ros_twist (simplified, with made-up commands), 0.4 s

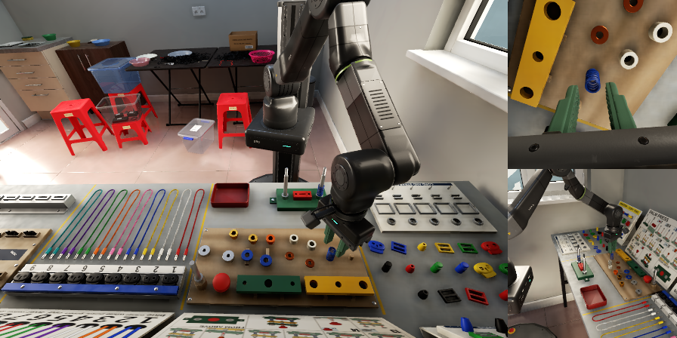R 601 269 832, 0 0 -100, -68 -73 0, 28. Base. Camera 929 207 1318, -71 -28 -64, -33 94 -5

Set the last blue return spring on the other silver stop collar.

twist: {linear: {x: 0.002, y: -0.002, z: -0.043}, angular: {x: 0.00, y: 0.00, z: 0.00}}
gripper: {position: 0.029}
cmd_vel: {linear: {x: 0.000, y: 0.000}, angular: {z: 0.000}}
